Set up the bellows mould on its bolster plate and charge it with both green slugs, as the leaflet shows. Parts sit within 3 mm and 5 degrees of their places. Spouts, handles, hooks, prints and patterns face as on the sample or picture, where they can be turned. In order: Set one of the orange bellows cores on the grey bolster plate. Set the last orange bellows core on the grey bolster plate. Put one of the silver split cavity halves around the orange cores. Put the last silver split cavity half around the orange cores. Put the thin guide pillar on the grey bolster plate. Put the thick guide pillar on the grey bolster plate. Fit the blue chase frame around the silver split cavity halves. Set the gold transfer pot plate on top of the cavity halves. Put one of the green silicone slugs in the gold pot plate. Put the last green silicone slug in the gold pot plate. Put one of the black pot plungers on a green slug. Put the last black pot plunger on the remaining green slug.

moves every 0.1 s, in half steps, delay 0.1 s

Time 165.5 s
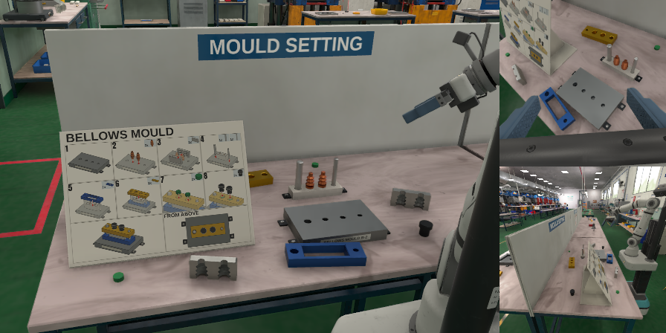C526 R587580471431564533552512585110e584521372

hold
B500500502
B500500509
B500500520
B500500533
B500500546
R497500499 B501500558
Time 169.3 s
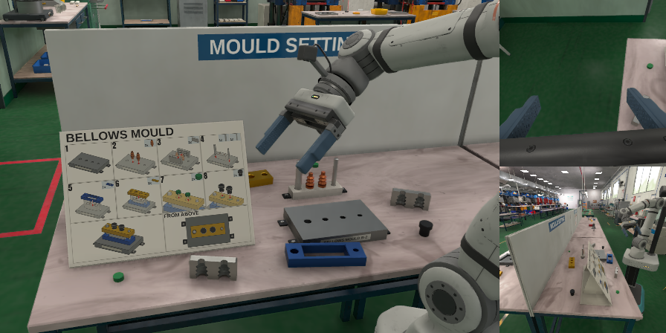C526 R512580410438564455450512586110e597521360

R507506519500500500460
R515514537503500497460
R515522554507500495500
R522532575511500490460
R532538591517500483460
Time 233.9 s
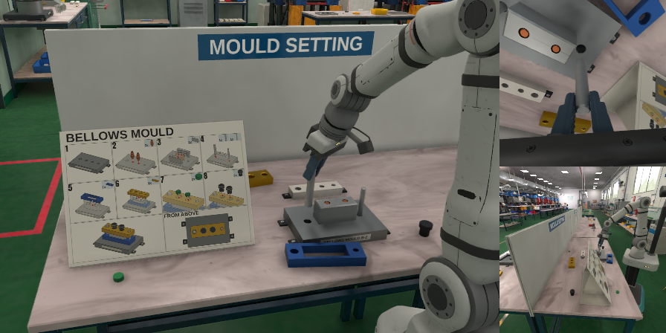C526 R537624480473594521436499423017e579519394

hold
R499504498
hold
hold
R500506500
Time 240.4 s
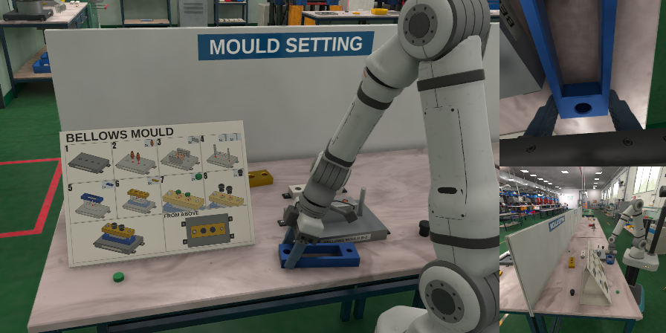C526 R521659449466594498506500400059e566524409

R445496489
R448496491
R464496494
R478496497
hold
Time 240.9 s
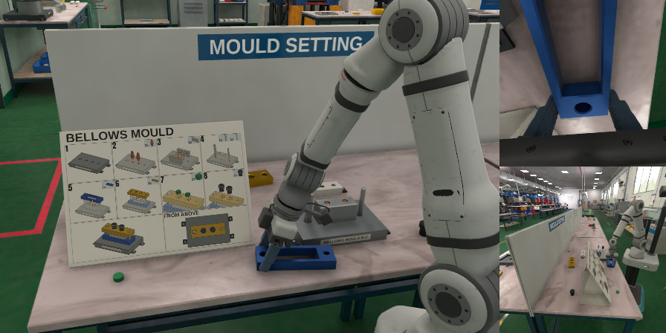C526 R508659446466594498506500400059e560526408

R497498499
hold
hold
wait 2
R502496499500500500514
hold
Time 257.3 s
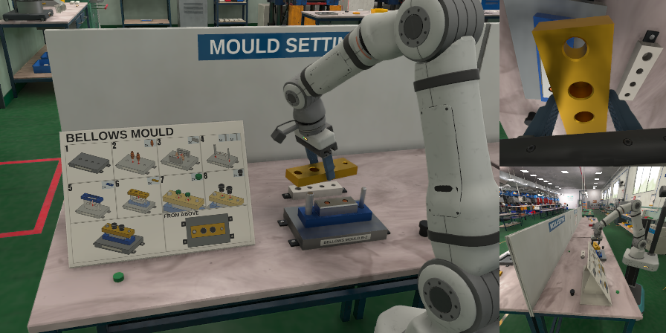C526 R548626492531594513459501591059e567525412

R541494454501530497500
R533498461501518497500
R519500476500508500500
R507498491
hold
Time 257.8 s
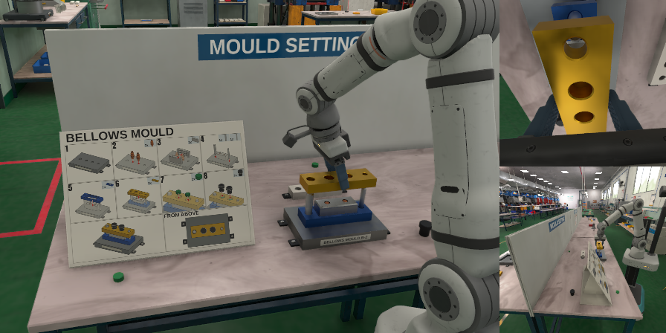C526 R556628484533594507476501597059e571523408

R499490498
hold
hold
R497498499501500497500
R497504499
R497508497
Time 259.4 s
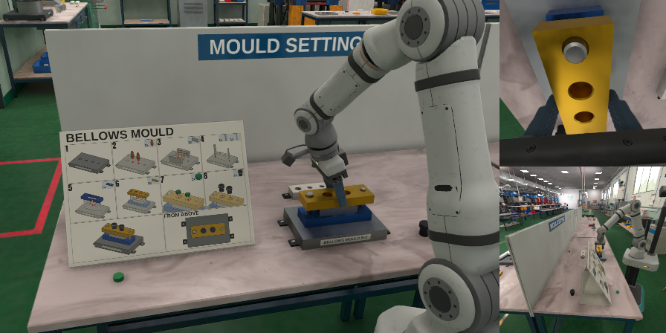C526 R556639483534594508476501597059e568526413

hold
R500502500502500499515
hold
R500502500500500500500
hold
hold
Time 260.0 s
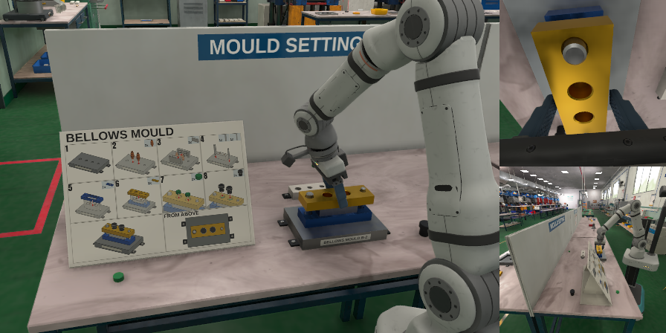C526 R556639483534594508476500597071e567526413

hold
R500498500
R500490500
R500478500
R500460500
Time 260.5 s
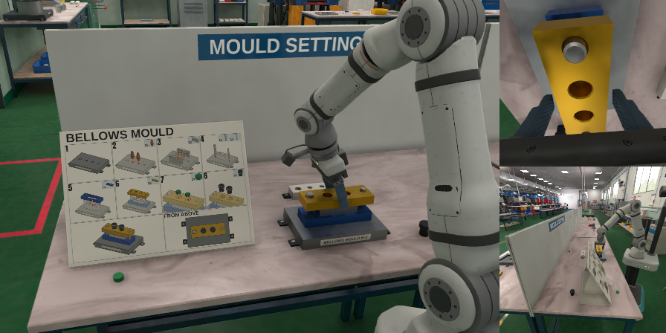C526 R556638483534594508476500597074e568526413

R502444506500498500460
R502448537500492500500
R502464573500484500500
R501488593500474500500
R501506595500468500500
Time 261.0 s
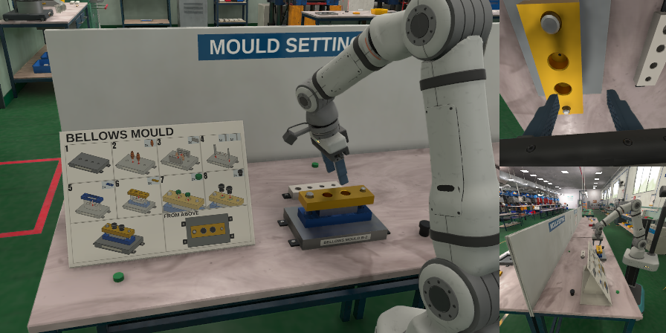C526 R556628491533594510471500596060e569525412

R503516592500464500500
R501520593500462500500
R500522591502462499500
R501522589502462499500
R501524589502462499500
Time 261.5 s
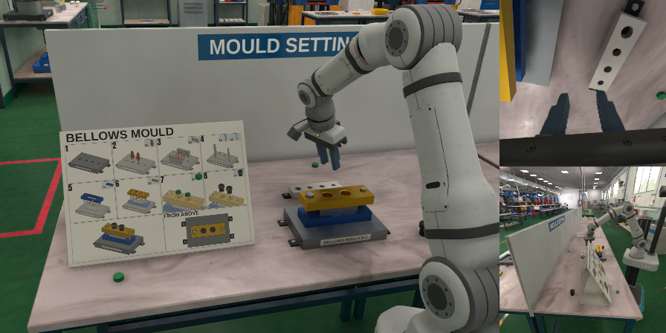C526 R556632517528594520440501580034e567532427

R499524589501462502500
R499524587501462502500
R499524587500464500500
R499526587502464499500
R499526589502462499500
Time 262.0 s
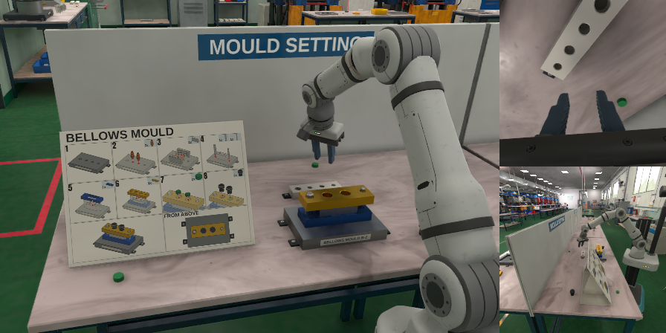C526 R556639541519594528417501555034e567542442

R501524589502462499500
R501526587500462500500
R499528587500464500500
R500528585500466500500
R499528577503474501500
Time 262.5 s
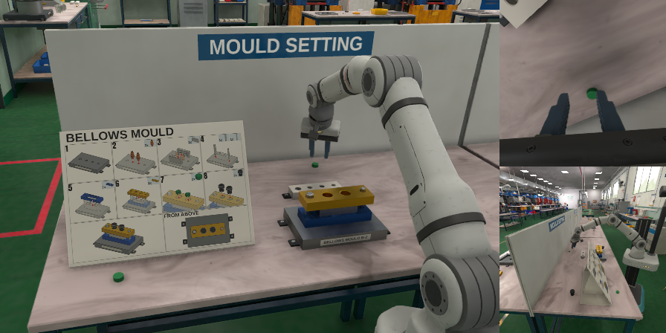C526 R556645562510594532404501527034e568557457

R501526563503484501500
R500522542
R500516523500498500500
R499508509
hold
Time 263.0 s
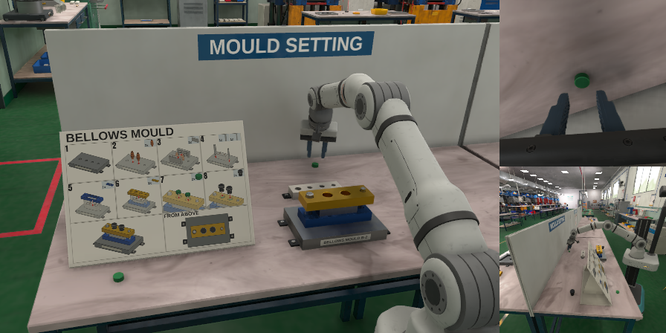C526 R556652576505594533401501514034e568573467

R500500500
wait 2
R500506500
R501514502
R501526502
R501530502502498499500
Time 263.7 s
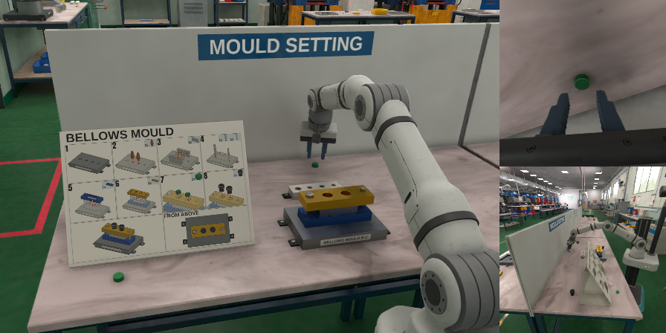C526 R556653576505594533401501514034e568574468

R500526500
R500516500500500500497
R500508500
R500504500
R500502500500500500497
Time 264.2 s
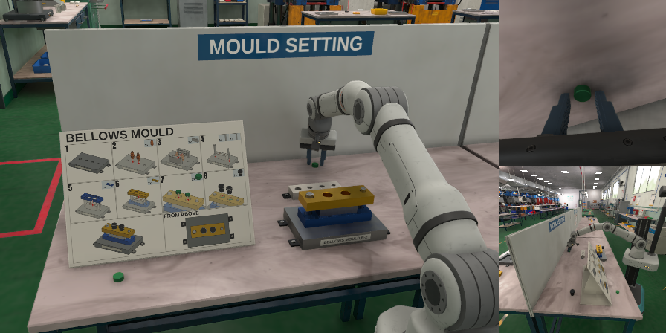C526 R556659577505594534401501514031e568576469

hold
R500500500500500500497
hold
R500498500500500500497
hold
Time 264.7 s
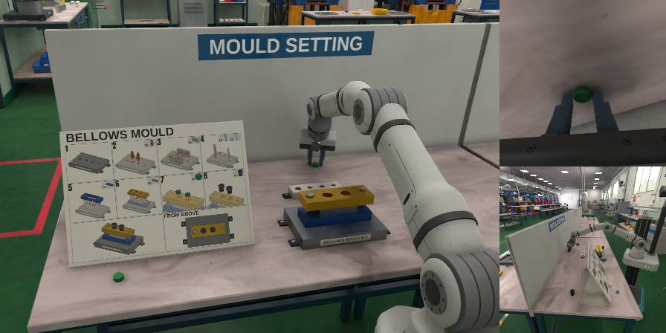C526 R556659577505594534401501514025e568577469

R500500500500500500497
hold
R500500500500500500497
hold
R502490499
R500480494
R499468473
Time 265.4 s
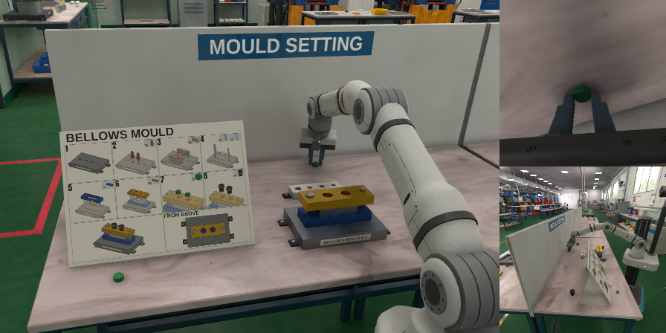C526 R557659577505594534401501514021e568576469

R495460449500496500500
R494454424500492500500
R492456405500488500500
R493458396500486500500
R492460393500486500500
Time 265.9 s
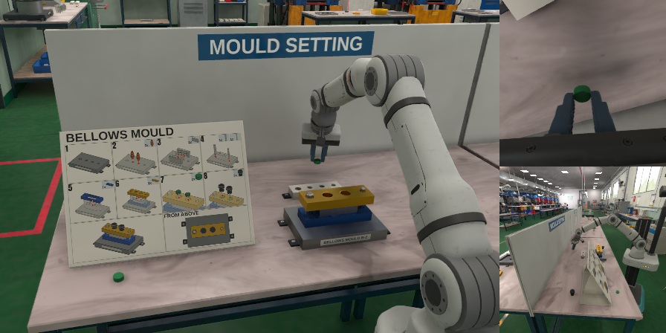C526 R555648559503594534400501507021e569557457

R492462393498484501500
R490464393497484499500
R490464393497484499500
R492464393498484501500
R492462393498484501500
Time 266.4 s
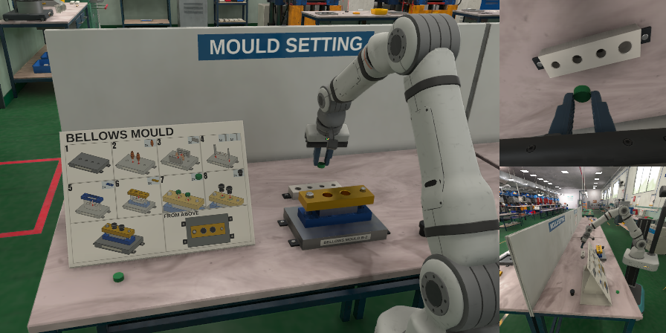C526 R553638531498594534400501493021e571536435

R492462393498484501500
R490464391498484501500
R491468391500486500500
R492472393500486500500
R491478395497486499500
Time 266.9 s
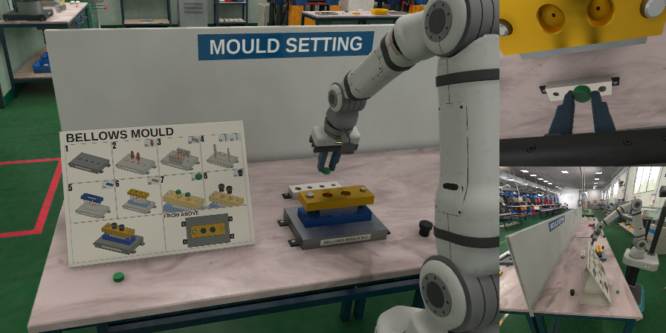C526 R551629502493594534402501479021e576523410

R493492407497488499500
R493506424
R495516455498498501500
R497518480
R500514494
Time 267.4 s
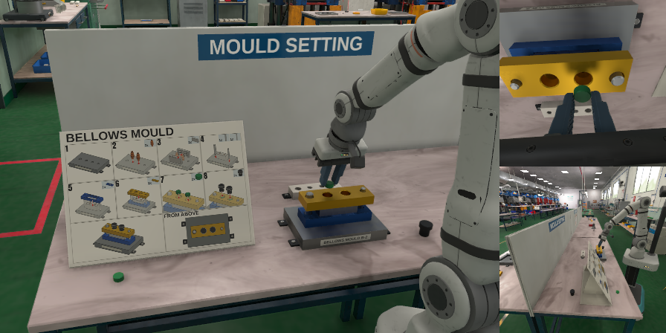C526 R549629483491594533404501473021e580519392

hold
hold
hold
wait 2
R499508503
R499516503
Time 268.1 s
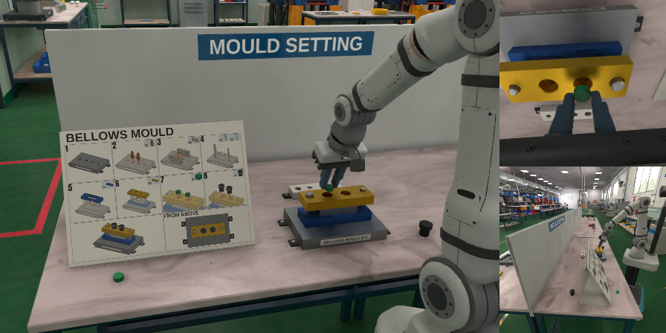C526 R549630483491594533404500473021e580519393

R499520503
R498516501
R500512500
R500510500
hold
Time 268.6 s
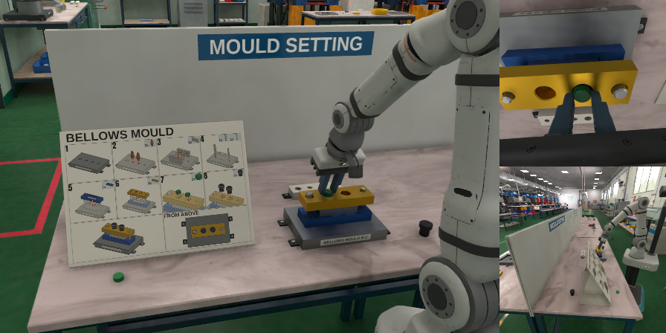C526 R549634483491594533404500473021e578520396

hold
hold
R500500500499498498509
hold
R500500500500500500500
hold
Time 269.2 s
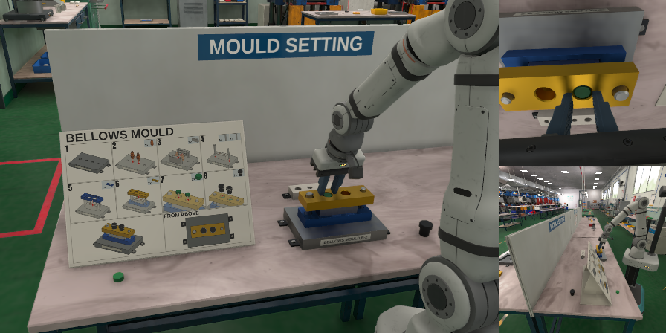C526 R549635483492594532404501472029e578520396

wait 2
R500496500
R500486500
R493470498
R481456494
R458458483500498500504
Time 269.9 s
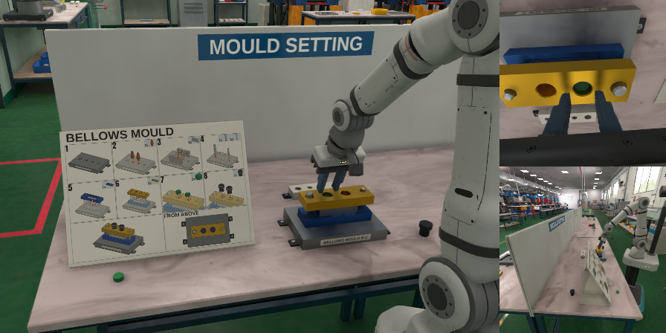C526 R548632483491594532404501472030e579519394

R427474468500496500500
R405494459500492500500
R396506458500490500500
R396516458500488500500
R396520458498488501500
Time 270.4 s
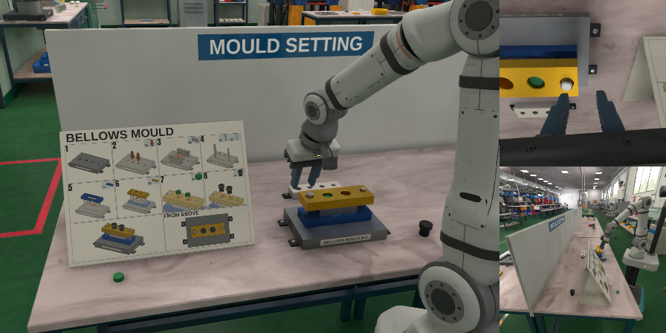C526 R529626475491594532405502468034e577519391

R396524456499488503500
R397524455499488503500
R398524457501486502500
R398524457500486500500
R396526458498488501500
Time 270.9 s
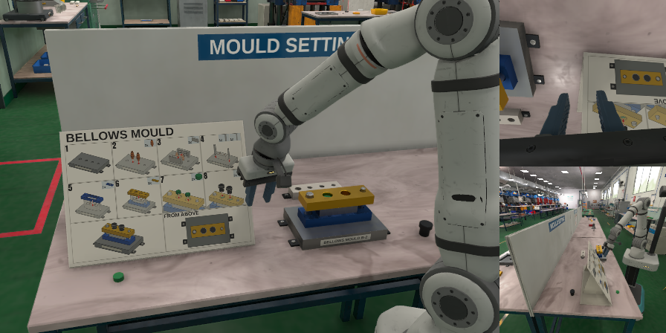C526 R505631465487594531409501459034e566521395

R398526457499488503500
R398524457501488502500
R398522457500488500500
R398524457500488500500
R398524457499486503500
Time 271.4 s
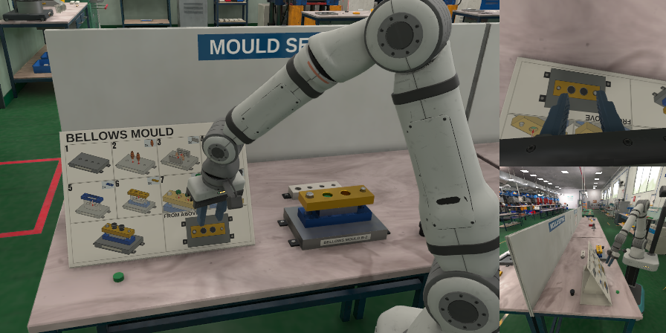C526 R476638453484594530414502448034e550526399

R400524457499486503500
R400524457500488500500
R400526457500490500500
R401526458501490502500
R413526463499490503500
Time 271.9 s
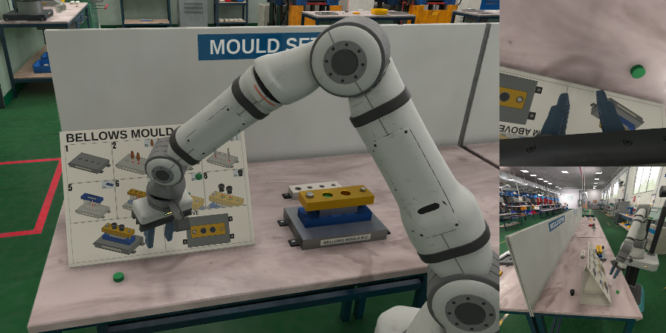C526 R449645442481594528420502439034e532535398

R426524469
R445522477
R467518484
R485512493
hold
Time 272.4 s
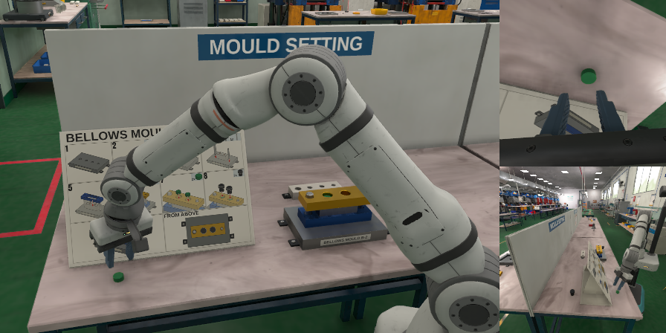C526 R432651434479594527423501436034e519544397

R498500501
hold
hold
R501506497
R501512496502498499500
R499524492
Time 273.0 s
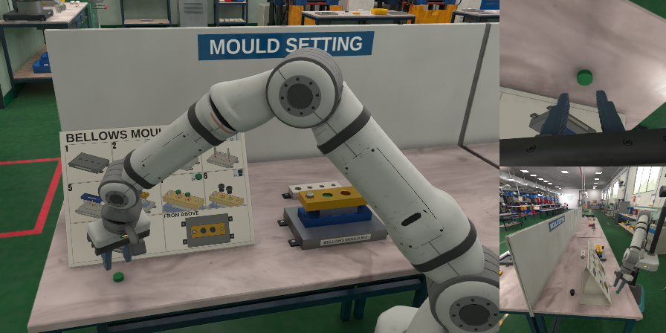C526 R431652434479594526423501436034e518545397

R499530492
R499526496
R499516498500500500497
R500506500
R502504499
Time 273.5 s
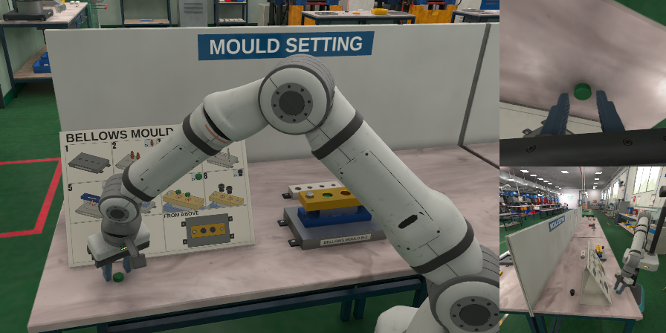C526 R431658433479594527424501435034e516548397

R502502499500500500497
hold
R500498500500500500497
hold
R500498500500500500497
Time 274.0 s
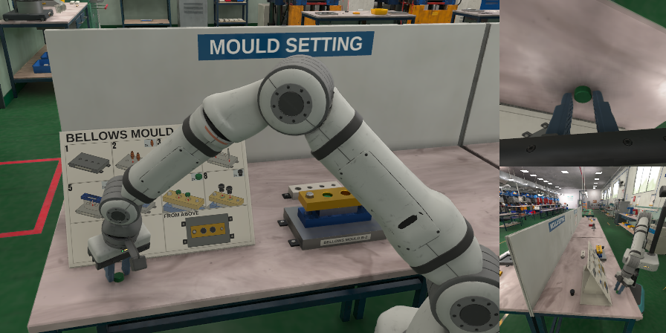C526 R431659432479594527424502435025e516548397

R500500500
R500500500500500500497
hold
R500500500500500500497
R500498500
R500490500
R505480502
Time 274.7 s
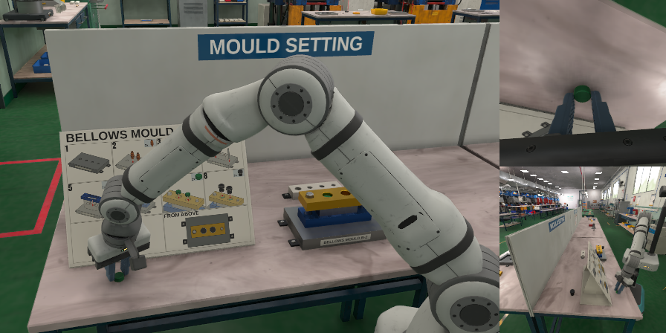C526 R431659433479594527424502435021e516548397

R527470510
R550464521500502500500
R574460531500504500500
R592462538500506500500
R599466542500508500500
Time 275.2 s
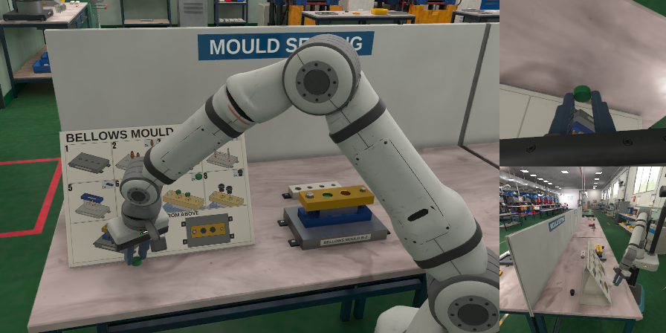C526 R443650437479594527423501437021e524541398

R602468543500510500500
R602468543500512500500
R604468542499512498500
R602470543499512498500
R602470543500510500500
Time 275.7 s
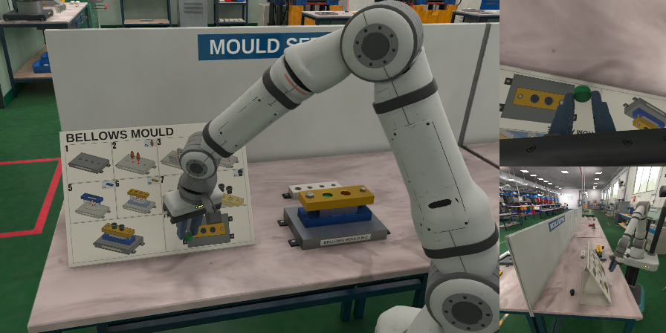C526 R470642448482594529417501444021e543529399

R602470543500510500500
R602470543500512500500
R602470543499512498500
R602470543499512498500
R604470542501510497500
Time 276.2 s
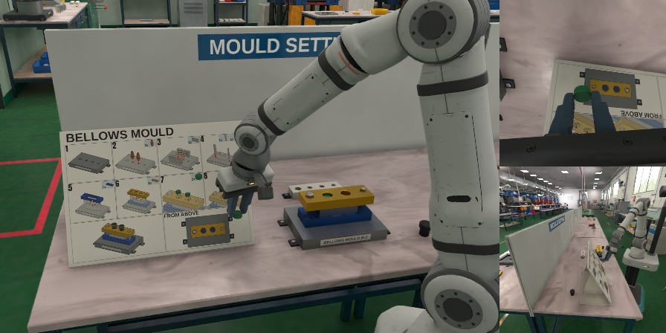C526 R496634459484594530412500453021e562522396

R602470543502510499500
R602470543500512500500
R602468543500512500500
R602470543499512498500
R602470543501512497500
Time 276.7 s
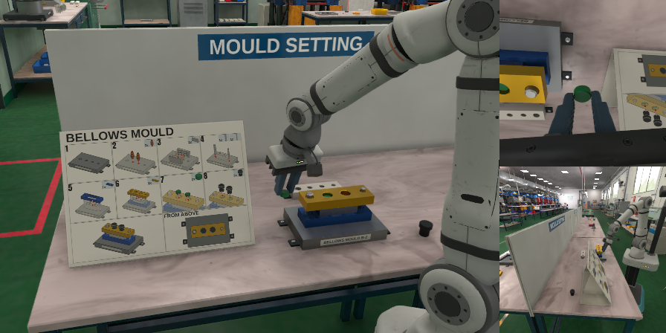C526 R523626470487594531408500461021e576519390

R604474544501510497500
R604480544500510500500
R604492544500510500500
R600506543499510498500
R580526535
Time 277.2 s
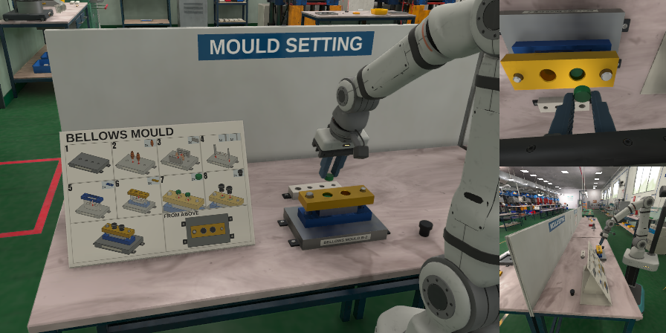C526 R550621481489594532405499470021e582518386

R555542525501504497500
R529542515
R511530507
R503514501
hold
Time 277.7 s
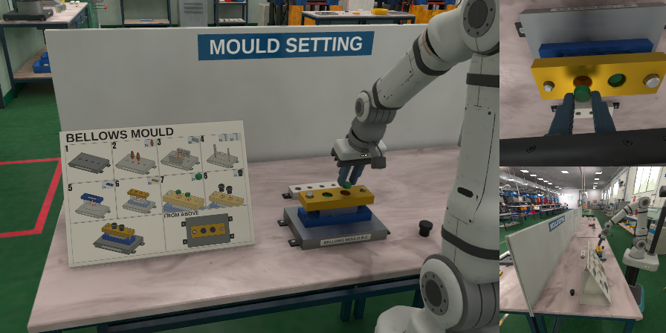C526 R560630485491594533404500472021e582519393

hold
hold
R498508501
R498516501
R498518501
R498514501
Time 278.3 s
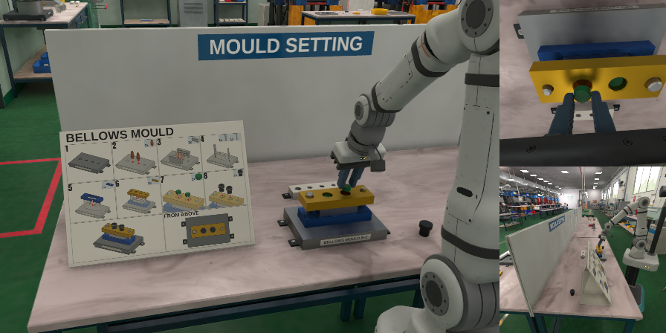C526 R560632485491594533404501472021e581519394

R500510500
R501510502
hold
R500502500
hold
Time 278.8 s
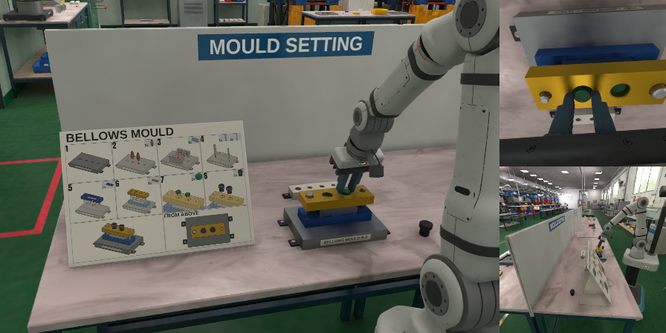C526 R560635486491594533404501472021e581520396

hold
R500500500500500500509
hold
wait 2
R500498500
R500490500
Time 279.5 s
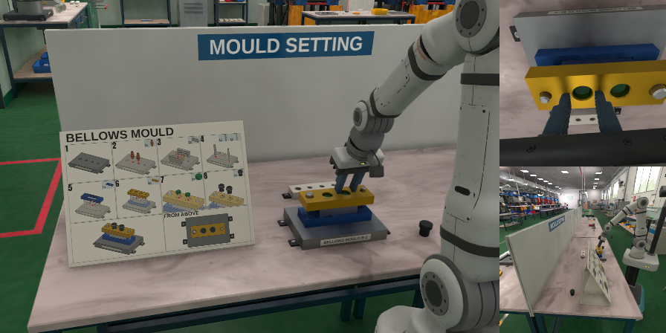C526 R560635486491594533404501472030e581520396

R504482499
R522476497
R547476494500500500522
R574484489
R594494484
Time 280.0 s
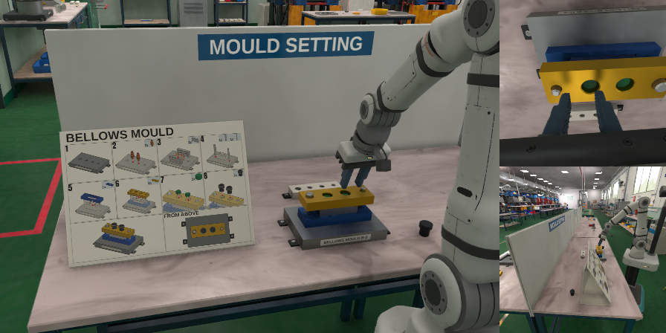C526 R563631485491594533404501472030e582519392

R602500483
R607504484
R607510484
R605518485
R598532485
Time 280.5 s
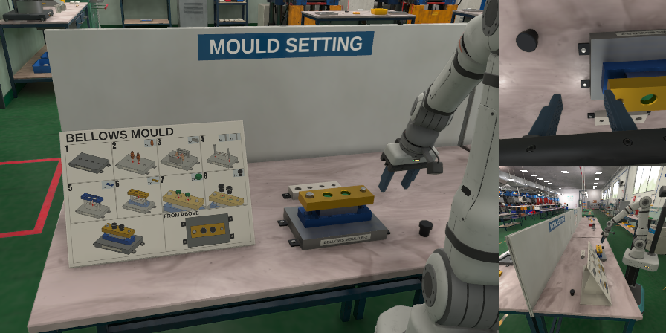C526 R591630481490594533404500472052e586518388

R588546486
R564558490
R540558494
R518546498
R508530497
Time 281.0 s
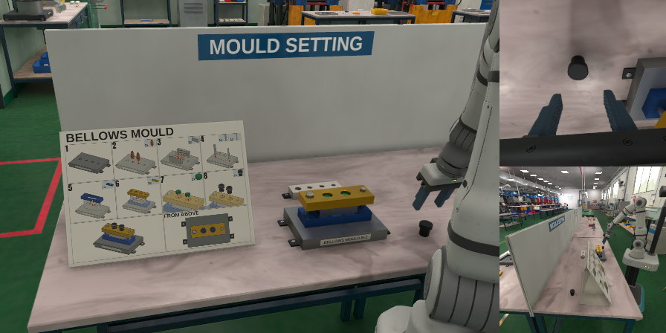C526 R610642478490594533404500472052e592520398

R501514497
hold
hold
R498510501
R498520501
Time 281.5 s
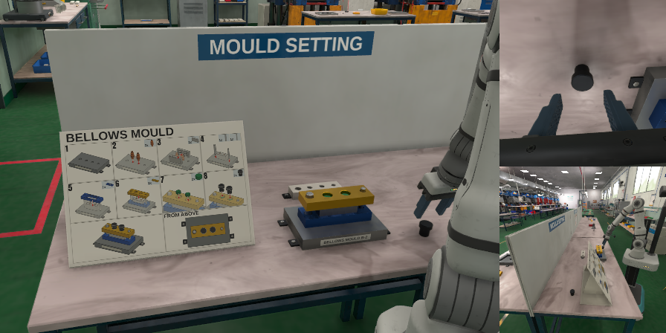C526 R611646477491594533404500472052e593521401

R501534502
R501540502
R500536500
R499522498500500500469
R499510498
